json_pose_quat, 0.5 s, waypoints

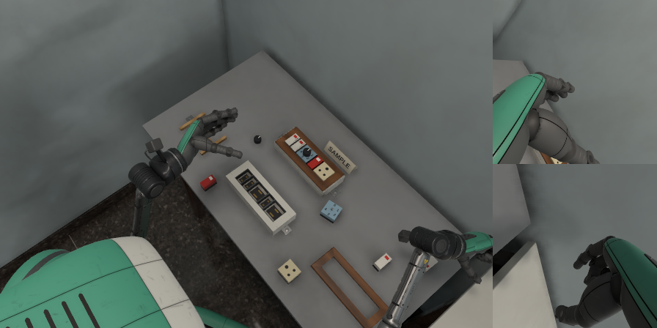R 510 -626 124, -30 -72 -62, 93 -37 -1, 39, tips 15 10 125, 15 84 126, 6 44 75, -10 40 67, -22 39 60. L 516 20 363, 47 -87 -13, -88 -48 7, 96, tips 15 12 123, 21 -106 124, 4 -106 125, -13 -107 122, -28 -104 102. Base. Camera 71 -231 1169, 42 21 -88, 38 -92 -5
{"right": {"position": [0.510, -0.626, 0.124], "rotation": [0.239, 0.745, 0.507, -0.363], "gripper": 0.039, "thumb": [0.015, 0.010, 0.125], "index": [0.015, 0.084, 0.126], "middle": [0.006, 0.044, 0.075], "ring": [-0.010, 0.040, 0.067], "little": [-0.022, 0.039, 0.060]}, "left": {"position": [0.516, 0.020, 0.363], "rotation": [0.358, 0.657, -0.364, 0.555], "gripper": 0.096, "thumb": [0.015, 0.012, 0.123], "index": [0.021, -0.106, 0.124], "middle": [0.004, -0.106, 0.125], "ring": [-0.013, -0.107, 0.122], "little": [-0.028, -0.104, 0.102]}, "base": [0.000, 0.000, 0.000]}

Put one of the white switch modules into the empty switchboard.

{"right": {"position": [0.506, -0.524, 0.062], "rotation": [0.199, 0.795, 0.436, -0.372], "index": [0.015, 0.085, 0.126], "little": [-0.021, 0.039, 0.060]}, "left": {"position": [0.516, 0.021, 0.363], "rotation": [0.359, 0.657, -0.364, 0.555]}}
